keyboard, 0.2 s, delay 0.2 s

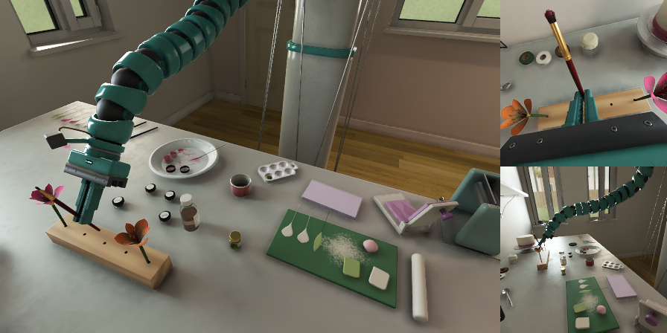R -319 383 331, -26 73 -63, -93 0 38, 5. Camera 519, 1 61 79, 100 -1 0

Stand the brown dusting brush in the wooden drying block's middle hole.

> f7
